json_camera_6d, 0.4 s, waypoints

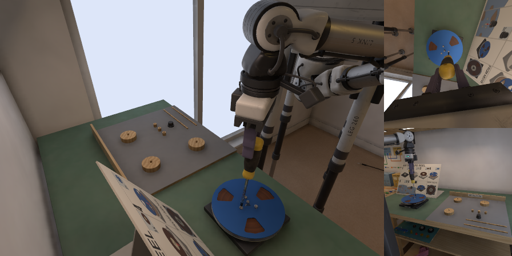R 119 37 457, 2 84 55, -47 49 -73, 31. Camera 520, -1 -84 -55
{"arm": {"position": [0.119, 0.037, 0.457], "rotation": [0.881, 0.244, -0.407, -0.473, 0.492, -0.731], "gripper": 0.031}}

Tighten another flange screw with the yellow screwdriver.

{"arm": {"position": [0.118, 0.042, 0.461], "rotation": [0.944, 0.164, -0.287, -0.330, 0.524, -0.785], "gripper": 0.022}}
